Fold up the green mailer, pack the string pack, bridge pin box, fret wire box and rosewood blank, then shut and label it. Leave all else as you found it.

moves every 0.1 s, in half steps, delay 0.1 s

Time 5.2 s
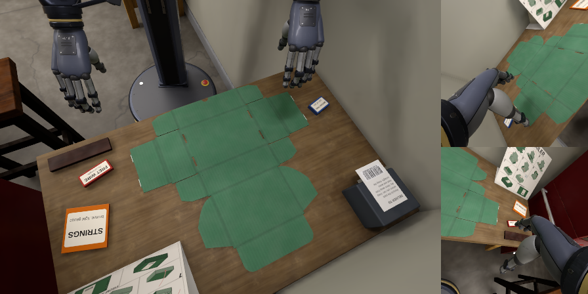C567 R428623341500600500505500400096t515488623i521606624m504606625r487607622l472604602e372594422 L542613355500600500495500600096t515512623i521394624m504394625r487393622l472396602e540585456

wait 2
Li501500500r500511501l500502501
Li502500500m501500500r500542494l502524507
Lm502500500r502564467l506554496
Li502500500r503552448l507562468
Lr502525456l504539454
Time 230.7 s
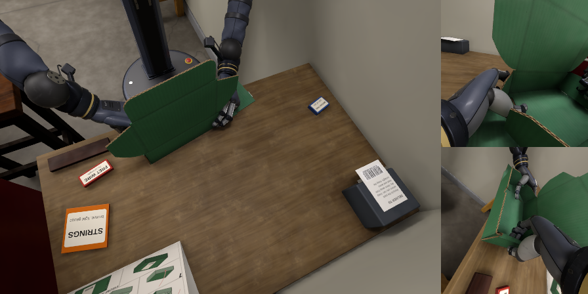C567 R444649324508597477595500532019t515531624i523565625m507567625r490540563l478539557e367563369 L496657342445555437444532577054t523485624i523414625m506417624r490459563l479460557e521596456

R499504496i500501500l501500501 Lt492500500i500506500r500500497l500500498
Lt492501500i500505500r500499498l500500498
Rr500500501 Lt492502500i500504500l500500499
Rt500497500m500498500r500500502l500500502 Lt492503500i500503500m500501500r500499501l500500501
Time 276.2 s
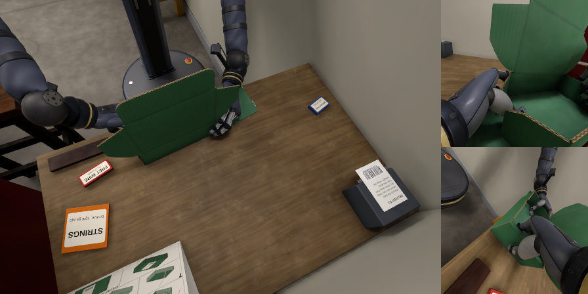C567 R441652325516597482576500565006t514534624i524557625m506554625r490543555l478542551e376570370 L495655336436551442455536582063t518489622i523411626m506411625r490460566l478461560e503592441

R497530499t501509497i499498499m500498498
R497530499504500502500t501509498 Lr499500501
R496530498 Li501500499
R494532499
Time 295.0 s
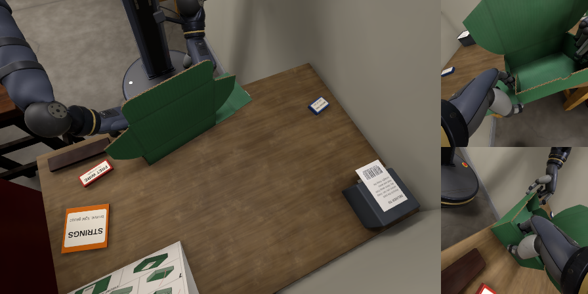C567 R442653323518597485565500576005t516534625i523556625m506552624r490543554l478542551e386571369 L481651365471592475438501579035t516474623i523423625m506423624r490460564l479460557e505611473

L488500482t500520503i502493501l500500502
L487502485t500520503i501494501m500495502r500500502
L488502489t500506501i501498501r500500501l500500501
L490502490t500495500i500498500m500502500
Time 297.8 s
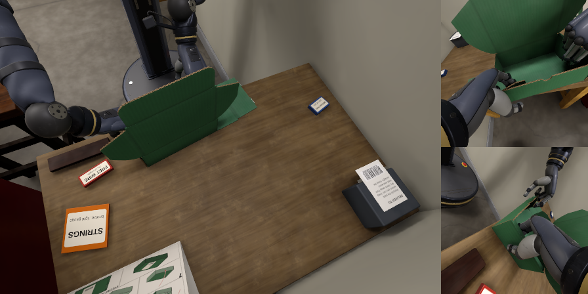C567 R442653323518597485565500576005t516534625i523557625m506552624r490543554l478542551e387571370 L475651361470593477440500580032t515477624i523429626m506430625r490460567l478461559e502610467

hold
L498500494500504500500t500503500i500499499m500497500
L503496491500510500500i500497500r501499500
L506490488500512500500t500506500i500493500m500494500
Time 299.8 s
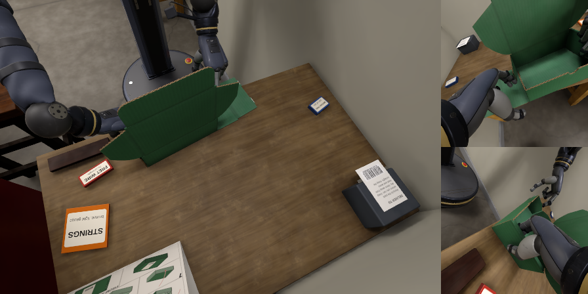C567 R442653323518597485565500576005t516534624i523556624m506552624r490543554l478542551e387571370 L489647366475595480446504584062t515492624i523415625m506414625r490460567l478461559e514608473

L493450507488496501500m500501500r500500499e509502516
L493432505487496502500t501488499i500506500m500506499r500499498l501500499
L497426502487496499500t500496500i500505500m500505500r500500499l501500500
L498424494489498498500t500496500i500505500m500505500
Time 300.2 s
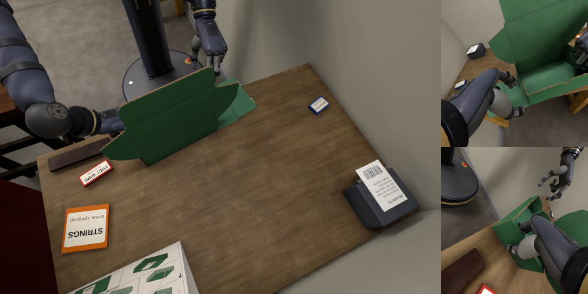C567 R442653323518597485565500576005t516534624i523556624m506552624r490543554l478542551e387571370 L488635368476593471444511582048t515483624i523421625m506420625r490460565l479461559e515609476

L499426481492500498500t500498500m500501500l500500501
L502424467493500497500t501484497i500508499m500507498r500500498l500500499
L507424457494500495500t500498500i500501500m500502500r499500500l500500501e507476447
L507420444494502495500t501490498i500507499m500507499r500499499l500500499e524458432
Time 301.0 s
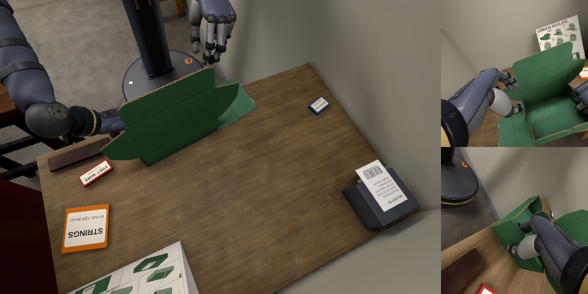C567 R442653323518597485565500576005t516534624i523556624m506552624r490543554l478542551e387571370 L491599348483590460446525581039t515479624i523425626m506425625r490460566l479461560e520597456

L519406394494504492500
L518422410495504493500
L510460452
Rt501518494i499493498 L504492485499500498500
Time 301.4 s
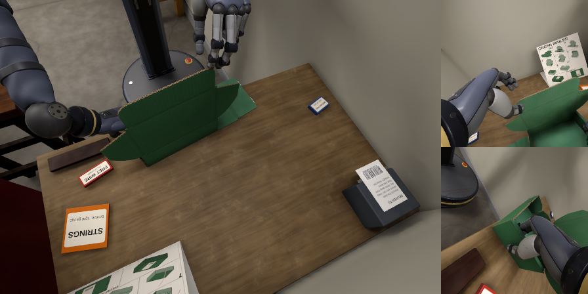C567 R442653323518597485565500576005t516534624i523556624m506552624r490543554l478542551e387571370 L495581329486590458450530581042t515482624i523425626m506425625r490460566l479461560e518581438

hold
hold
L495528493
L492552491
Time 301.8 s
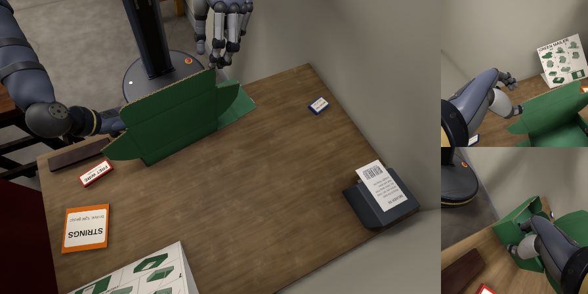C567 R442653323518597485565500576005t517534624i523556625m506552624r490543554l478542551e387571370 L495581329486589457450531581042t515482624i523425626m506425625r490460566l479461560e517580437

L492558491
L494548492t500499500i500501500
L494534492
L497520492t500496500i500503500m500503500
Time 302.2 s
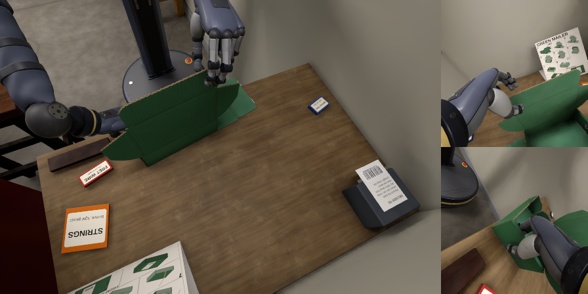C567 R442653323518597485565500576005t517534624i523556625m506552624r490543554l478542551e387571370 L493592328486590458450531581041t515481624i523425626m506425625r490460566l479461560e515584439

L500512493t500493499i500504499m500504499r500500499l500500499
Lt500497500i500504500m500503500r500499500l501500500
Lt500497500i500503500m500502500r500499500
L502502496t501488497i500507498m500507498r500500498l500500498
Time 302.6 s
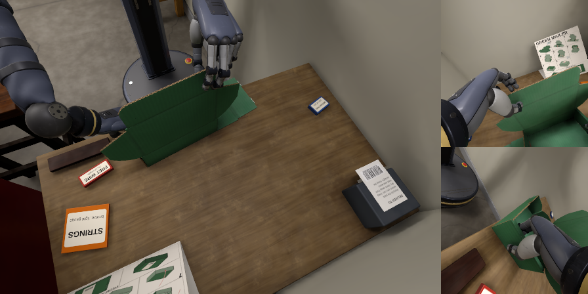C567 R442653323518597485565500576005t517534624i523556625m506552624r490543554l478542551e387571370 L493594327486589457450531581033t515477624i523429625m506428625r490460566l479461559e514585439

Lt500497500i500504500m500505500r500501500l499500500
L503504493t500498500i500504500m500504500r500500501l500500501
Lt499502502m500503501l500500501
Lt500499501i500504500m500504500
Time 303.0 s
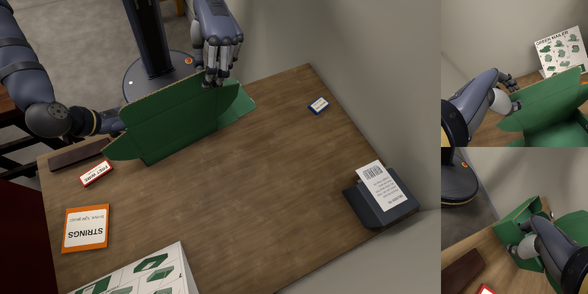C567 R442653323518597485565500576005t517534624i523556625m506552624r490543554l478542551e387571370 L493594327486589458450531581023t515472623i523434625m506434625r490460566l478461560e514585439

Li500504500m500504500
Lt500496500i500504500m500504500
Lt500496500i500504500m500504500
Lt500496500i500504500m500504500
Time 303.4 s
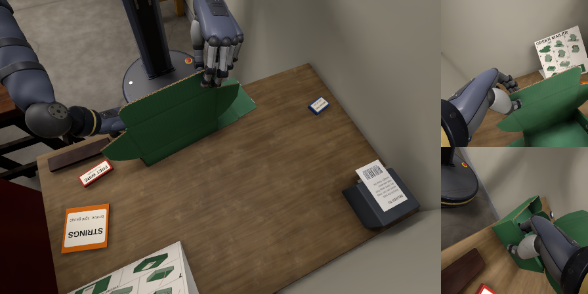C567 R442653323518597485565500576005t517534624i523556625m506552624r490543554l478542551e387571370 L493594327486589457450531581016t515469624i523439625m506439625r490459566l478461559e514585439

Lt500496500i500504500m500504500
Lt500496500i500505500m500504500
Lt500495500i500505500m500505500
Lt500495500i500505500m500505500
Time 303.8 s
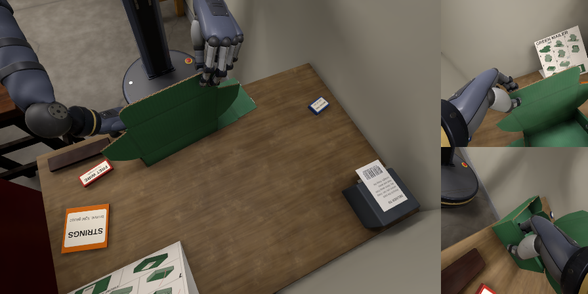C567 R442653323518597485565500576005t517534624i523556625m506552624r490543554l478542551e387571370 L493594327486589457450531581006t515465624i524444625m506444625r490459566l478461559e514585439

Lt500495500i500505500m500505500
Lt500492497i499504498m500503498r500500499
Lt502478490i497511495m499508495r500500497l501500498
Lt504465481i496517491m498514491
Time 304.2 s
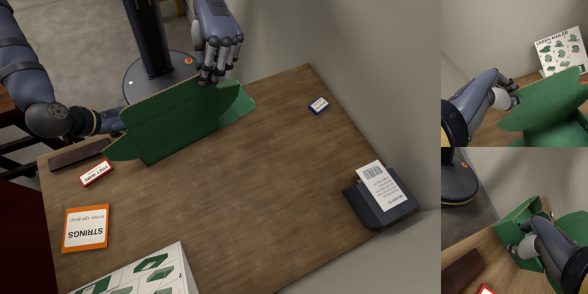C567 R442653323518597485565500576005t517534624i523556625m506552624r490543554l478542551e387571370 L493594327486589458450531581000t515462625i524447626m506448625r490459566l478461559e514585439

L502500496503500501500t505465481i496518491m498515491r500500497l501499497
Rt499518494 L502500496504500502500i498520490m498516490r500500497
Lr500500497l501500498
L502500496501500502500t504467482r500500497l500500498e508494497
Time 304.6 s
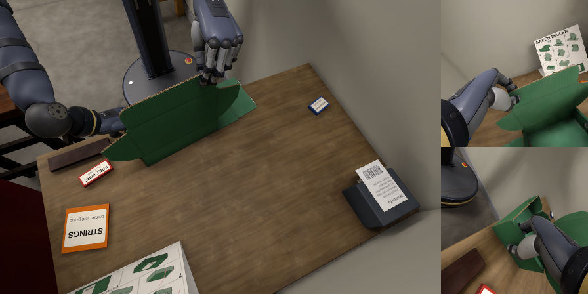C567 R442653323518597485565500576005t516534624i523556625m506552624r490543554l478542551e387571370 L493594327485590459450529582000t516460623i521447625m507448624r490459562l479460556e514584439

L501500497i498519491r500500497l500500498
L502500499499500498500
L500502500491500494500r500499497l500499498
L500504500483500490500
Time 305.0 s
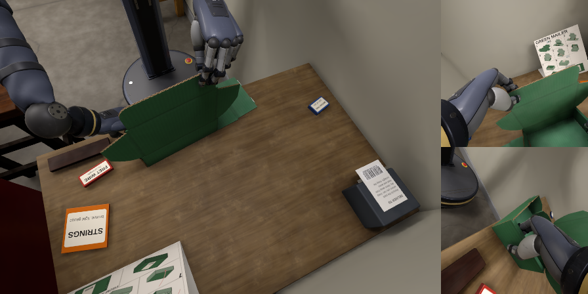C567 R442653323518597485565500576005t516534624i523556625m506552624r490543554l478542551e386571369 L493594327486590458450530581000t516460623i522447625m506448624r490460559l479460554e515584438

L498506501479500488500
L498510501476500487500t502467482m499515491r499499498l500499498
L499512498478500486500
L501514494481500486500
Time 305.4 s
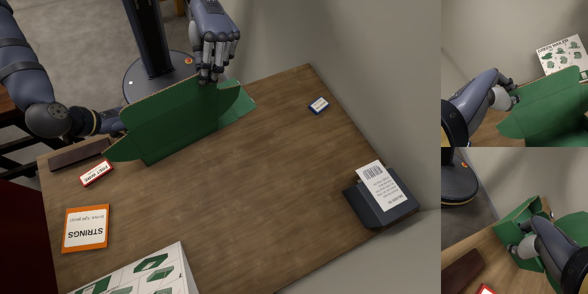C567 R442653323518597485565500576005t516534624i523556625m506552624r490543554l478542551e387571369 L493594327494583444454547575000t516460623i523447625m506448624r490458557l478458552e515589443

L503518491483500490500
L504522488483500490500
L504528485482500488500
L506534481482500488500
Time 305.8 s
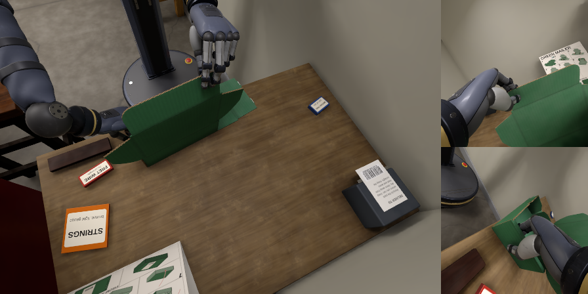C567 R442653323518597485565500576005t516534624i523556625m506552624r490543554l478542551e387571369 L494595326501575434458561568000t516459623i523446626m505448624r490458556l478458551e514593447

L508542480482500488500
L509548477482500488500t501469483i496521489r500499500
R497518502503500501500 L512554475482500488500e470516506
L511558473485500489500t500471485m500518490e470510499
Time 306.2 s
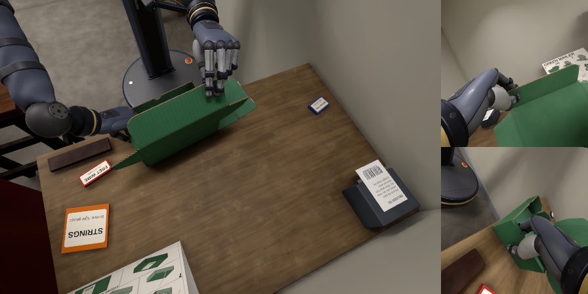C567 R442653323518597485565500576005t516534624i523556625m506552624r490543554l478542551e387571370 L497599322507563423464574557000t516457623i523446626m505447625r490458556l478458551e510597449

L511562473489500491500e479500490
L511560473491500494500e492488481
L512556472492500496500t502468483i496519491m500517490e500476471
L512554472495500496500e498470465
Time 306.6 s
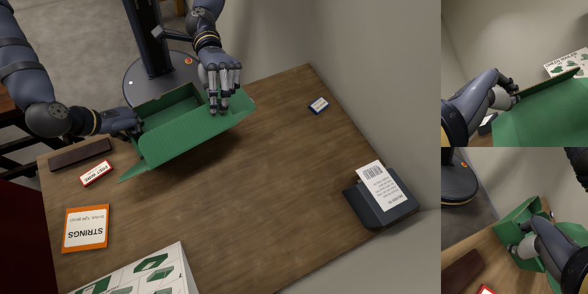C567 R442653323518597485565500576005t516534624i523556625m506552624r490543554l478542551e387571370 L499608317511554417470582549000t515460624i523448625m505447624r490457556l478458551e506596447

L511554473498500497500e494466463
L510554476500500500500e486466461
L508552480e477468463
L506542484e473472468
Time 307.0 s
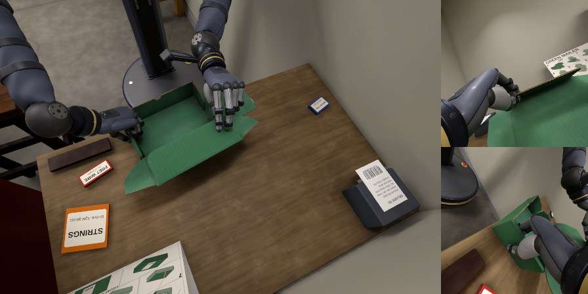C567 R442653323518597485565500576005t516534624i523556625m506552624r490543554l478542551e387571370 L503616312513551415472584546000t515460624i523448625m505447625r490457556l478458551e505589439

L502516492507500503500e500488490
L497490499512500506500t501474488i498513494m500514493e534500511
Rt501518494 L495470506517500510500t500491497i499505498m500505498e555502520
L491458508521500512500t500501500i500499500m501499500e556498522
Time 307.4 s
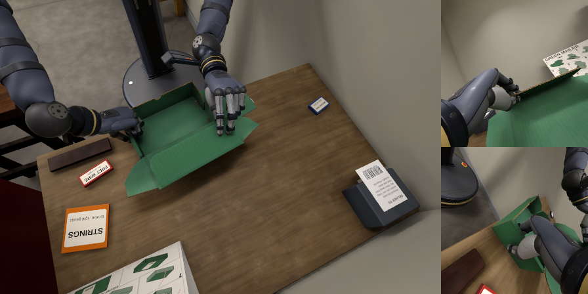C567 R442653323518597485565500576005t516534624i523556625m506552624r490543554l478542551e387571370 L503616311511555417469581549000t514461624i524449625m503447625r490457556l478458551e506586436

L492462510522500514500t501501500i499497500m503497500e545494515
L493468507521500512500t501503500i499496500m501496500
L493474505518500509500t500504500i500496500m500496500
L493478505516500509500t500504500i500495500m500495500r500501502l500501502
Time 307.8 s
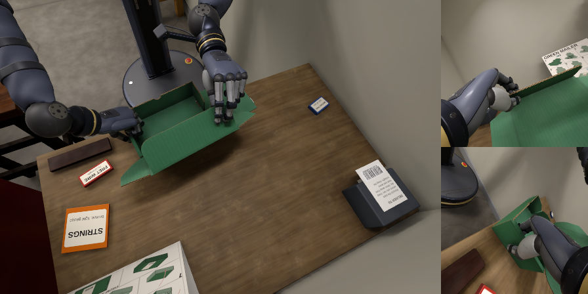C567 R442653323518597485565500576005t517534624i523556625m506552624r490543554l478542551e387571370 L501608315506567426462570561004t515463624i523445625m505444625r490457556l478458551e516584440

L493476507513502508500t500511500i500487500m501488500r500501504l500501503
L494474512509500506500t501518500i500481500m501481500r500503505l501502506
L494470519t501519500i501480500m501481500r500501506l500501504
L491464526503500501500r500500504l500500503
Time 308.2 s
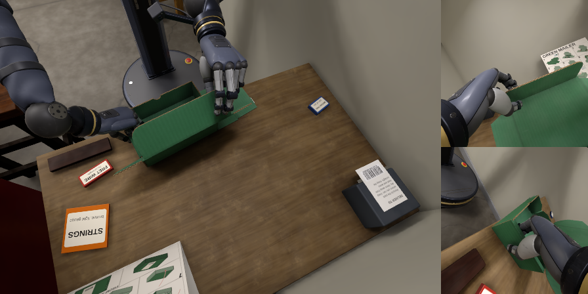C567 R442653323518597485565500576005t517534624i523556625m506552624r490543554l478542551e387571370 L499603318502573431459563566033t515477624i523429625m506428625r490460560l478460555e520582440

L491460533r500499503l500500502
L492460535r500500502
L496476522t500501500r500500502e522494511
Ll501500501
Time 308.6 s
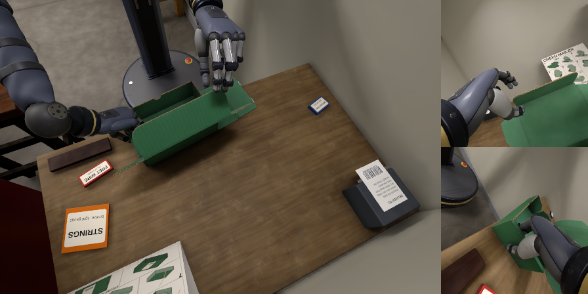C567 R442653323518597485565500576005t517534624i523556625m506552624r490543554l478542551e387571370 L497594325502573432459563566051t515486624i524420625m506420625r490459564l478460558e526581444

Lr500500501
hold
Ll500501501
hold
hold
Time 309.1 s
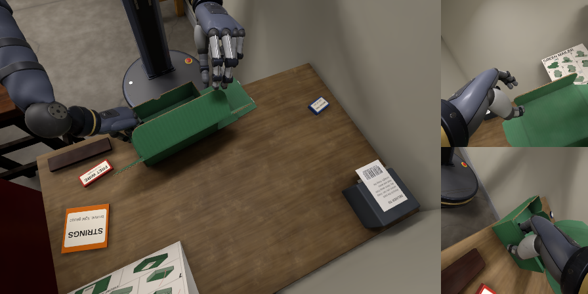C567 R442653323518597485565500576005t517534624i523556625m506552624r490543554l478542551e386571369 L497593326502573432459563566052t515487624i524420625m506420625r490460566l479461559e527580444

hold
hold
L502502513
L503502529
L505502535
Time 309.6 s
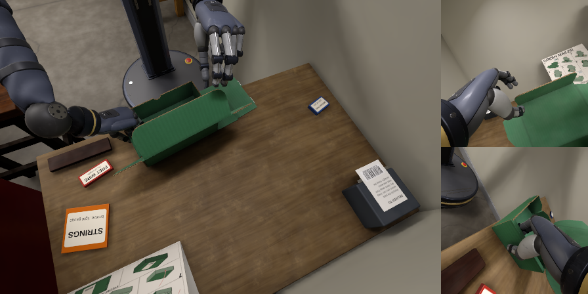C567 R442653323518597485565500576005t517534624i523556625m506552624r490543554l478542551e386571370 L497593328502573432459563566052t515487624i524420625m506420625r490460566l478461560e528581445

L504502534
L504504534
L504504531e521502524
L503504518
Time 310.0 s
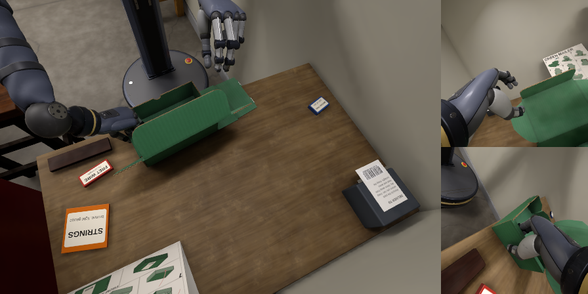C567 R442653323518597485565500576005t517534624i523556625m506552624r490543554l478542551e386571370 L498593337502573432459563566052t515487624i524420625m506420625r490460566l478461560e532583451

hold
L499502496
hold
hold
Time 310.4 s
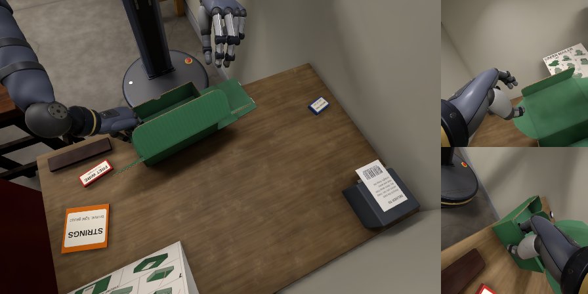C567 R442653323518597485565500576005t517534624i523556625m506552624r490543554l478542551e386571370 L498593338502573432459563566052t515487624i524420625m506420625r490460566l478461560e534583453

hold
L499504496
L495508496501504502500
L486518500503508501500e492516510
L478528503504512502500e484530516
L467536506504516502500e478540520
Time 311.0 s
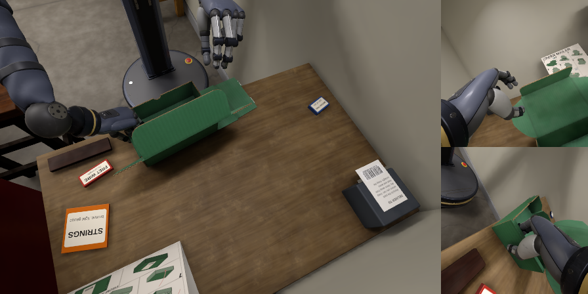C567 R442653323518597485565500576005t517534624i523556625m506552624r490543554l478542551e386571370 L497595339500574433461562568052t515487624i524420625m506420625r490460566l478461560e533584454

L460542508504520502500e472546527
L456548513502524503500e466552535
L458550520499526506500e461558546
L459550526496524505500e454560553
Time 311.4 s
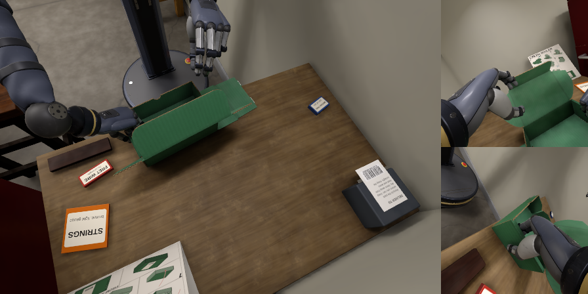C567 R442653323518597485565500576005t517534624i523556625m506552624r490543554l478542551e386571370 L488603341489575435470560575052t515487624i524420625m506420625r490460566l478461560e528594459

L463548531491522504500e449560560
L472548534486520505500e443560569
L483548539483514504500e437556575
L495548545481508501500e434548580
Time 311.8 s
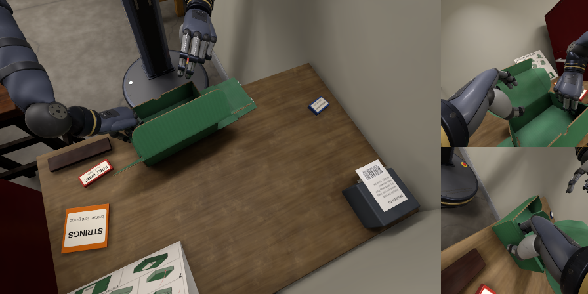C567 R442653323518597485565500576005t517534624i523556625m506552624r490543554l478542551e386571370 L479613348475571434481564575052t515487624i524420625m506420625r490460566l478461560e517607472

L508548550479502498500e431540584
L520548557478494496500e430532585
L529550563478488493500
L537548567482486491500
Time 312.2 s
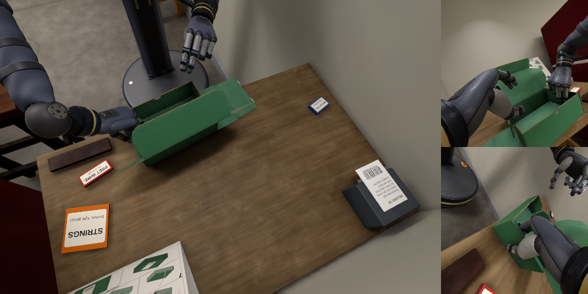C567 R442653323518597485565500576005t517534624i523556625m506552624r490543554l478542551e386571370 L481623360475560424483575564052t515487624i524420625m506420625r490460566l478461560e502616490

L541548569485482489500e440508575
L541544569488478486500e446502569
L541540566491478487500
L535534561494480487500
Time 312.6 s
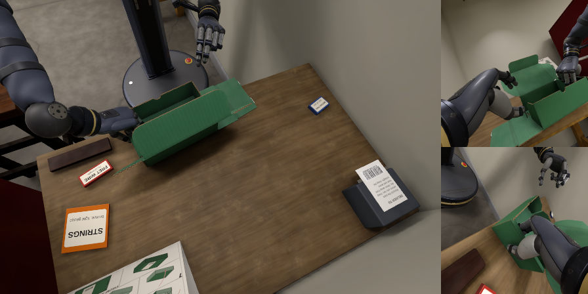C567 R442653323518597485565500576005t517534624i523556625m506552624r490543554l478542551e386571370 L490632376491552415483583553052t515487624i524420625m506420625r490460566l478461560e489618507

L528530551496484488500
L522522538499488491500
L514514524498492494500
L507506510
